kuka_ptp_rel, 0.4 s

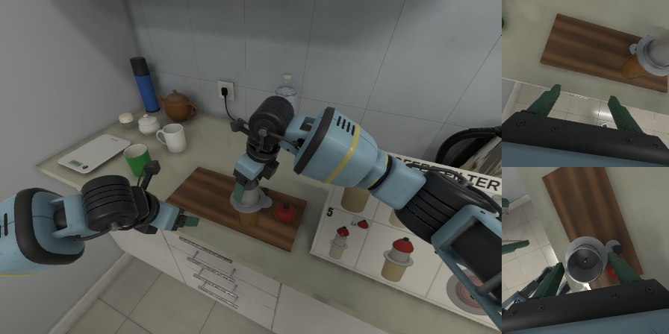R joints 82 14 -67 86 -112 92 11, 510 -5 1035, 14 21 -97, 81 -58 -1, 81. L joints 63 50 -64 125 -134 75 44, 457 173 988, 51 -23 -83, -42 -91 0, 88. Torso joints 507. Base. Camera 111 -2 1441, 76 -2 -65, -2 -100 0

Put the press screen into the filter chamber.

R: PTP_REL {A1 5.74, A2 1.21, A3 1.68, A4 -3.75, A5 6.51, A6 5.07, A7 -14.33}
R: GRIP(70.2)
L: PTP_REL {A1 0.01, A2 0.00, A3 0.01, A4 -0.06, A5 0.03, A6 -0.03, A7 -0.05}
